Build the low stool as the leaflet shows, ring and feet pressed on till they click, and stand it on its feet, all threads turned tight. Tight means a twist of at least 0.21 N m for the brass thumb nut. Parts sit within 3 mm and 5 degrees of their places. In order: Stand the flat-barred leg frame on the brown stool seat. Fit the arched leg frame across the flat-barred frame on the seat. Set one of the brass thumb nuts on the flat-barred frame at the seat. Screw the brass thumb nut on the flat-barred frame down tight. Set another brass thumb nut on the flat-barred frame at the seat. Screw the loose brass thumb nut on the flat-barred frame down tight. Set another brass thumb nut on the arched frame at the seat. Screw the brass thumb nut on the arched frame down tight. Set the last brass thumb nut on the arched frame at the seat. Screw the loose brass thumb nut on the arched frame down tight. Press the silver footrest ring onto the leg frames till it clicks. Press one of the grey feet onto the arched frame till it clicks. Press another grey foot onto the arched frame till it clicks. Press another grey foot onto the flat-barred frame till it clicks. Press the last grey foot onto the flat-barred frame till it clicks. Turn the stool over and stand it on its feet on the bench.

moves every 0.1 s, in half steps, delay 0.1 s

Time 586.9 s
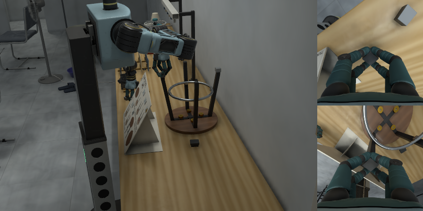C528 R496685691500600495578497437000t521496628i519507629m481507630r481495629e523628622 L447749750500600500536500593000t519508630i519492630m481494630r481508630e417625763

Rt500497500i500503500m500503500r500497500 L500498498
Rt500495500i500504500m500504500r500495500
Rt499491502i500507501m500506500r500491501
Rt499489503i500508501m500507500r500490501
Rt498493502m500507500r500491501
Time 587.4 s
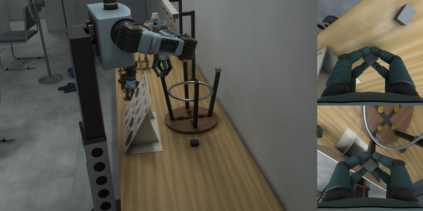C528 R496686691499600495577498437009t520488629i519513630m481513630r481488630e523628622 L448749750500600499536501593000t519508630i519492630m481494630r481508630e417625763

R498498496t499495501i500505501m500505501r500494501 Li501519489m501519489r501480488
R498490496r500497501
R498482496t499496500i500503500m500503500r500497500
R498464498m500502500r500498500
R498452498
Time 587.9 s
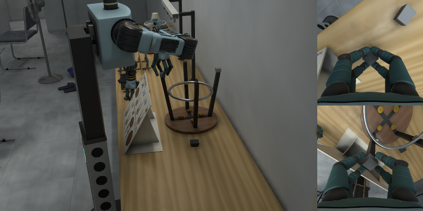C528 R496684691499600495577498437023t519481631i519520631m481520631r481480631e523628622 L447749750500600500536501593000t519508630i519493630m481494630r481508630e417625763

R498458498
hold
hold
hold
hold
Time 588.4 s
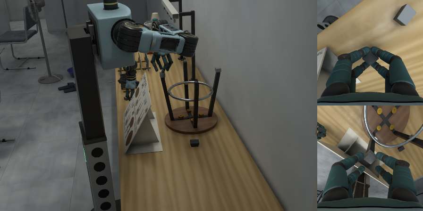C528 R496678691499600495577498437025t518479631i519521631m481521631r481479631e524625622 L447749750500600500536501593000t519508630i519493630m481494630r481508630e417625763

R514498467502502504500 L525476489496500502500
R532496434501504510500 L549448481492500504500
R550494397503506516500 L580420472486500505500
R563494373503506518500 L598400463482498507500t499487494i501520489m501521489r501478488
R568496362503506520500 L608390460480498507500t499485492i501523486m501523486r501476485
R570496358501506520500 L610384460478500505500t499483491i501525484m501526484r501473483
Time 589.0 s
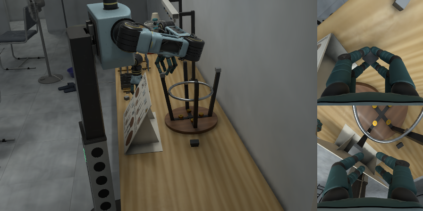C528 R501678681494600497576503435025t518479631i519521631m481521631r481479631e531626607 L456741748498600495536505593000t519508630i519493630m481494630r481508630e418621764

R568498358497506518500 L610384464476502505500i501527483m501527482r501472482
R566500357495506516500 L608382466476502503500i501527483m501527482r501472482e530488508
R564504355491506510500 L608380466476502503500i501527483m501527482r501472482
R564510355490508505500 L608378466478504501500
R562518355490510497500 L606376468480506497500
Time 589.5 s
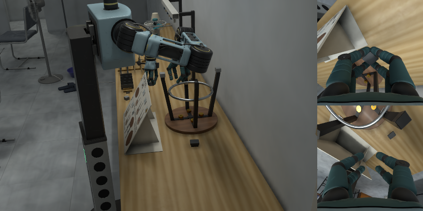C528 R516677651481598498572512431025t518479631i519521631m481521631r481479631e533626576 L480716740494598479535522591000t519508630i519493630m481494630r481508630e422618765

R558524355491512489500 L604374468480508495500
R554532355493514482500 L600372465483512489500
R550538357495518476500 L596372459487516483500
R543540368497518474500 L589382441495520476500
R536536388501518476500 L581396416506524472500
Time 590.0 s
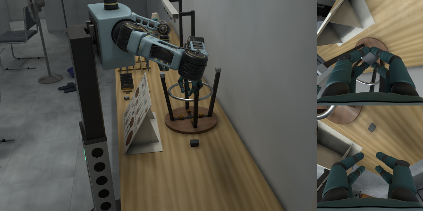C528 R528682623487599495566504425025t518479631i519521631m481521631r481479631e524622550 L500692733497594467542531585000t519508630i519493630m481494630r481508630e430618766

R524524423501512482500 L572422388516524473500
L565448365521522477500
L562470353523516485500
R500502496 L562482349523512491500
L564488347522508495500e656530428
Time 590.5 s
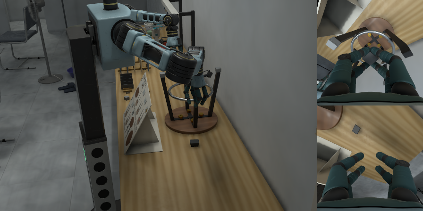C528 R533687608498600496560498420025t518479631i519521631m481521631r481479631e515618538 L514677715507596474558517580000t519508630i519493630m481494630r481508630e446622764

L564490347522506499500
L565490345520504501500
L566490347520502505500
L568490350518500507500
L570490354516498507500
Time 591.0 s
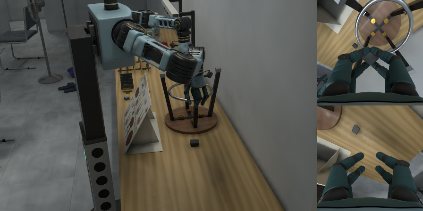C528 R534688608498600495560497420025t518479631i519521631m481521631r481479631e515618538 L529675682506599490562504578000t519508630i519493630m481494630r481508630e477627745

L563492365514498507500
L554492385512498507500
L534494422
hold
L505498488
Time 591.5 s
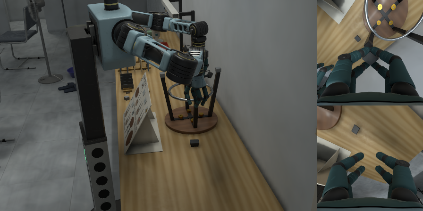C528 R534688608498600496560498420025t518479631i519521631m481521631r481479631e515618538 L542674656500600501561499579000t519508630i519493630m481494630r481508630e495624717

hold
hold
hold
hold
hold
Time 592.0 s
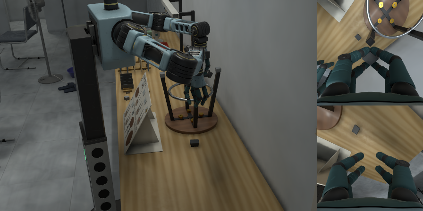C528 R533687608498600495560497420025t518479631i519521631m481521631r481479631e515618538 L543673655500600501561499579000t519508630i519493630m481494630r481508630e496623715

hold
R498498504 L496498504
R496498506 L496500506
L496500506
R496500504
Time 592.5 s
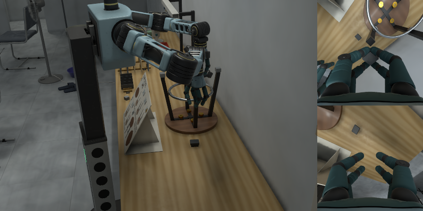C528 R534687608498600496560498420025t518479631i519521631m481521631r481479631e515618538 L543673655500600500561499579000t519508630i519493630m481494630r481508630e495623715

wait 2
R498498502
Lt499481490i501529480m501530480r501470479
L488506507500502500500t499470479i501542461m501542460r501458460
L479516515t499465470i500546446m500547445r500454445
L471528520498504500500
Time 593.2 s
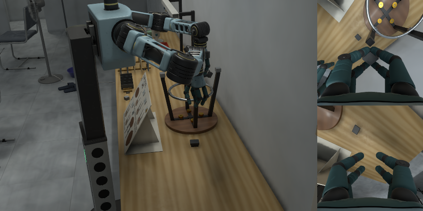C528 R534688608498600496560498420025t518479631i519521631m481521631r481479631e515619538 L543674655500600500561500579000t519507630i519493630m481495630r481507630e495624716

L469534522t498466471i500546445
L475534519t498467472
L485528511
L492524506
L496520502
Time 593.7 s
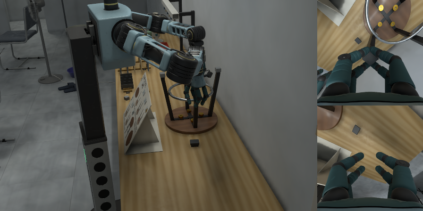C528 R533687609498600496560498420025t518479631i519521631m481521631r481479631e515619538 L538680659500600500563500578000t520506628i519493630m481496630r481507629e493627721

L496514500
hold
hold
hold
hold
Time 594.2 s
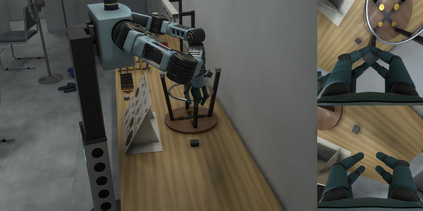C528 R534688608498600496560498420025t518479631i519521631m481521631r481479631e516619538 L538682658500600499563500578000t520506628i519493630m481496630r481507629e492628721

hold
L496508504
L496514504
L496520504
L496518504
L494516504
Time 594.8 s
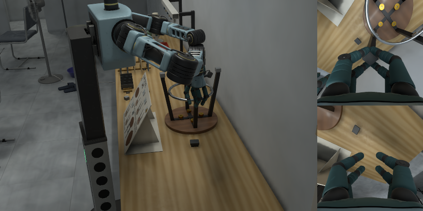C528 R534688608498600496560498420025t518479631i519521631m481521631r481479631e516619538 L538684658500600499563500578000t520506628i519493630m481496630r481506629e492629721

L494516504t498467473
L494518504
L496522504
L496522504t498466470i500546446m500545444r500454447
hold
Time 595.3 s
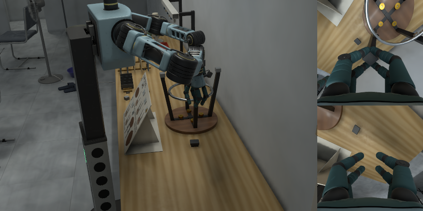C528 R533687608498600496560498420025t518479631i519521631m481521631r481479631e516619538 L538685658501600499563500578000t520506628i519494629m481496630r481507629e492629720

hold
L496510506
L494504506t499472480i500540463m500540461r500460463
L494502506t500490495i500517491m500517490r500483491
Lt500501500i500499500m500499500r500501500
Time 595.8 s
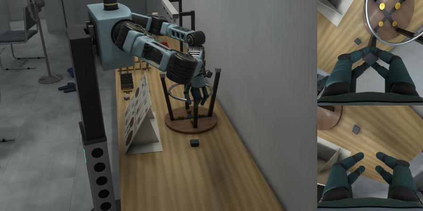C528 R534688608498600496560498420025t518479631i519521631m481521631r481479631e516619538 L538685658500600499563500578000t520506628i519494629m481496629r481507629e492629720

Lt499503500i500497500m500497500r500503500
Lt499504500i500495500m500496500r500504500
Lt499507501i500493500m500490500r500506500
L496502504t499509502i500492501m500489501r500507501
Lt499506502i500495501m500489501r500507501
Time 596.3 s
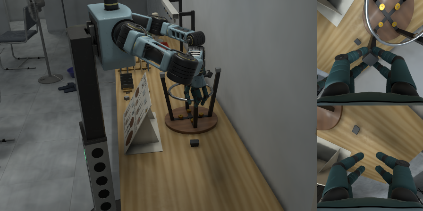C528 R534688608498600496560498420025t518479631i519521631m481521631r481479631e516619538 L538686659500600500563500578010t519513629i519487630m481488630r481513630e492629721

L498498500t499504501i500495501
L498490500m500498501
L498482500t500504500i500496500m500498500r500503500
L498464500i500497500
L496452502
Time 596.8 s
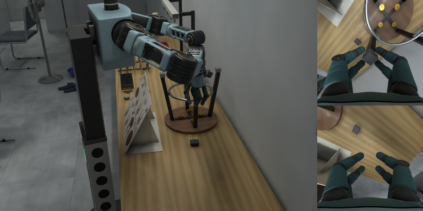C528 R534688608498600496560498420025t518479631i519521631m481521631r481479631e515619538 L538684659500600500563500578023t518520631i519481631m481480631r481520631e492629720

L496458502
L496474502
hold
hold
hold
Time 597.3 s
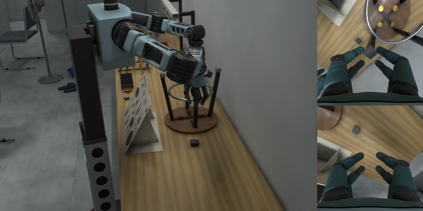C528 R534687608498600496560498420025t518479631i519521631m481521631r481479631e515619538 L538678659500600500563500578026t519521631i519479631m481479631r481521631e493626721

hold
L478492529498496504500t500501500i500499500m500499500r500501500
L459486560493492510500
L437480595491488518500
L423480618489486523500
L415480632487486525500
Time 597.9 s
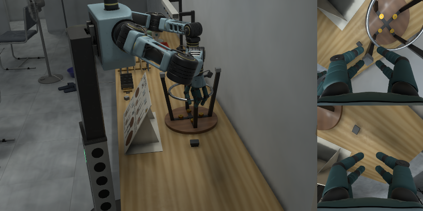C528 R534688608498600496560498420025t518479631i519521631m481521631r481479631e515619538 L532676668495600496559506580027t519522631i519478631m481478631r481522631e489627729

L412486635485486525500
L412494637485488525500
L414502638485490523500
L416514638483492521500
L418524638481494519500
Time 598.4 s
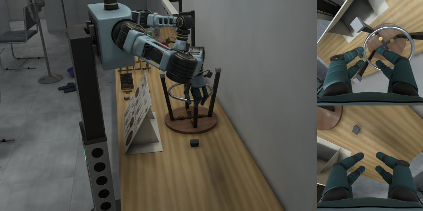C528 R533687609498600496560498420025t518479631i519521631m481521631r481479631e515619538 L517674691482597486551522584028t519522631i519478631m481478631r481522631e470627751

L420538638481496515500
L422548636481498511500
L425562630484498507500
L425572622484500505500
L426582614488500501500
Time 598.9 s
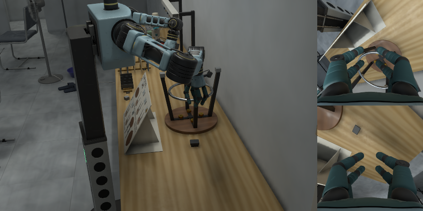C528 R533687609498600496560498420025t518479631i519521631m481521631r481479631e515619538 L500683721473592471545539580028t519522631i519478631m481478631r481522631e446624763

L426590608490500499500
L424598600494498496500
L423602594498496494500
L417606588503492490500
L413606581509490490500
